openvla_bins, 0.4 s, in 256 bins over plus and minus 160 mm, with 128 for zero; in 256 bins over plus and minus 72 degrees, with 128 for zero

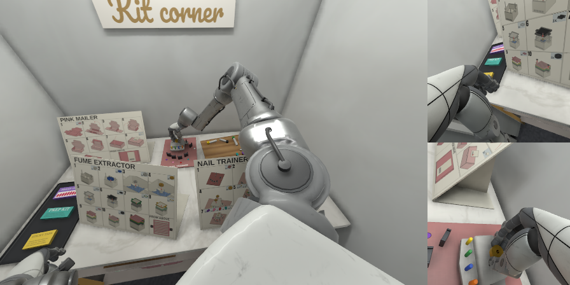R -236 -15 912, 0 75 66, -85 -35 39, 18, tips 16 34 134, 26 68 135, 7 70 135, -11 44 65. L -412 356 392, 0 75 66, 80 40 -45, 104, tips 9 10 133, 25 -112 135, 6 -113 135, -11 -113 131. Base. Head -53 41. Camera 660, 0 -75 -66

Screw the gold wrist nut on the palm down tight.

127 127 128 128 188 183 8 128 130 127 127 127 127 128 128 128 128 129 126 127 128 128 128 128 128 255 128 128 128 128 128 128 128 128 128 128 128 128 128 128 128 128 128
